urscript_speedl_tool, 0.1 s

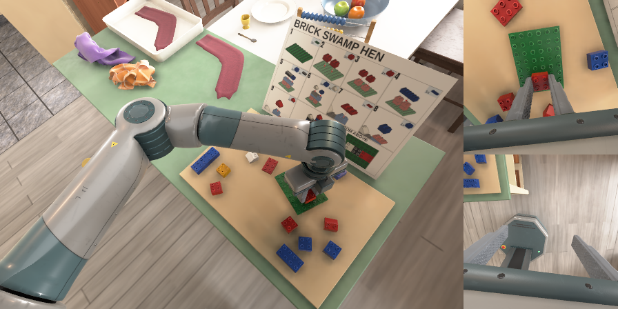R 152 404 -212, 0 100 0, 57 0 -82, 128. L 108 667 239, 0 100 0, 91 0 42, 31. Camera 1532, -13 86 49, 99 15 0

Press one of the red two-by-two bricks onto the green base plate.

speedl(in_tool([0.000, 0.000, 0.000, 0.00, 0.00, 0.00]), a=5) # right
rq_move(0) # right
speedl(in_tool([-0.001, -0.002, 0.019, 0.00, 0.00, 0.00]), a=5) # left
rq_move(255) # left
